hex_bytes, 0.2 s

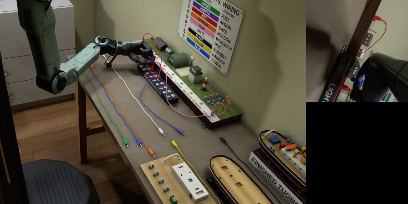R 86 842 1432, 84 22 -50, 53 -9 84, 0, tips 24 44 128, 25 66 130, 8 54 76, -13 52 67. Base. Camera 916, 6 60 79, 99 -10 0

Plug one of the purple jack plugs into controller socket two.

80E7FE8048197FE7B2FFE800800800800800800800800800800800800800800800
